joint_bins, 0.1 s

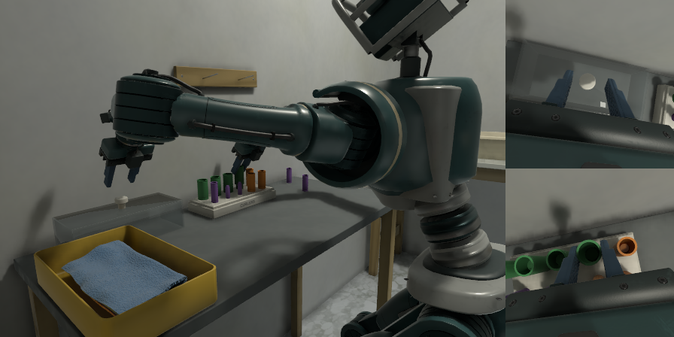R joints 88 21 -88 88 -124 78 68, 605 -58 109, 58 -1 -82, 2 -100 2, 33. L joints 114 65 -113 96 -99 59 35, 581 376 157, 57 1 -82, 1 -100 0, 50. Torso joints 286. Base. Camera -237 741 345, 68 -70 -20, -72 -69 -2

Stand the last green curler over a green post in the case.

127 128 128 128 127 127 128 65 128 128 128 128 128 128 128 117 128 128 128 128
